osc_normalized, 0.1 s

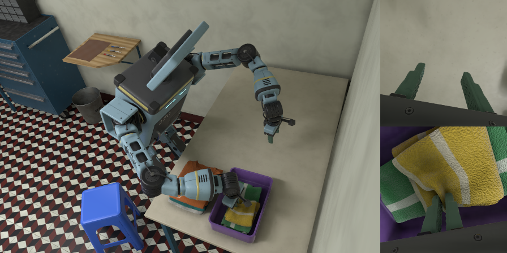R 597 -185 835, -1 17 -98, 3 -98 -17, 8. L 591 199 918, -1 15 -99, 3 -99 -15, 60. Base. Camera 1018 -822 2118, -49 51 -70, 80 59 -13

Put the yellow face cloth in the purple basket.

[0.000, 0.007, -0.003, 0.000, 0.000, 0.000, 0.64, 0.000, 0.000, 0.000, 0.000, 0.000, 0.000, -0.08, 0.000, 0.000, 0.000]
